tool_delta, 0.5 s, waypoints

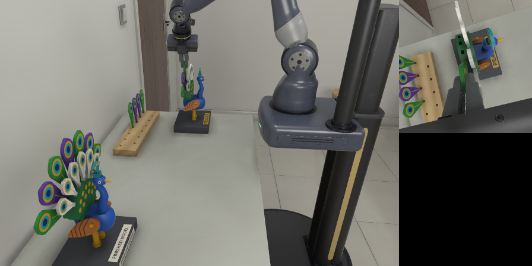R -58 338 1243, 3 93 38, 100 0 -9, 5. Base. Camera 1392, 0 46 89, 100 0 0

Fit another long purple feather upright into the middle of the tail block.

R501500499500500500505 B500500500
